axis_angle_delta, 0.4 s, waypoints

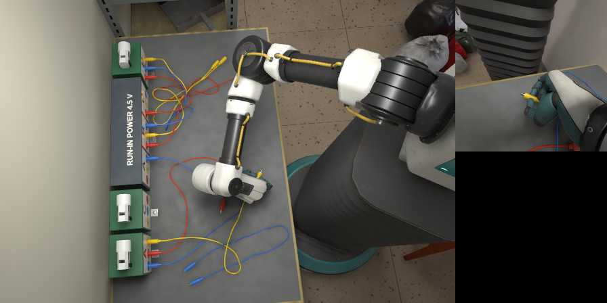R 135 -350 31, -47 2 -88, 9 100 -3, 0, tips 18 36 105, 19 56 107, 6 44 67, -10 40 60, -21 39 54. Base. Camera 387 -335 1094, -26 -12 -96, -43 91 0

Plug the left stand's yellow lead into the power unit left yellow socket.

position: 2.6 -0.1 0.8; rotation: -0.34 0.03 -0.94 18.3; gripper: 0.0; thumb: 0.1 1.0 -0.6; index: 0.2 -1.1 -0.6; middle: 0.0 0.0 -0.4; ring: 0.0 0.1 -0.3; little: 0.0 0.1 -0.2
base: 0.0 -0.1 0.0
